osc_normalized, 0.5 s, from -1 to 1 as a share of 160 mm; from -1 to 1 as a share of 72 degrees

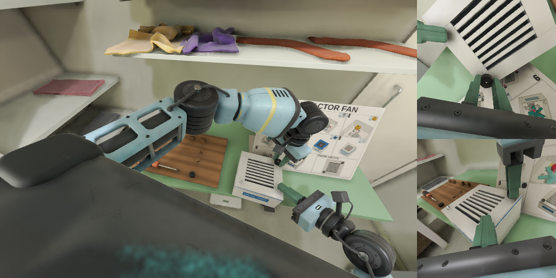R 392 -115 961, 56 75 -36, 80 -60 0, 0. L 497 -94 966, 0 0 -100, 68 73 0, 23. Base. Camera 115 32 1418, 61 27 -74, 41 -91 0

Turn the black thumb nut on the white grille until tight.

[0.000, 0.000, 0.000, 0.000, 0.000, 0.000, 1.00, 0.005, 0.002, 0.006, 0.002, -0.006, -0.007, 0.35, 0.000, 0.000, 0.000]
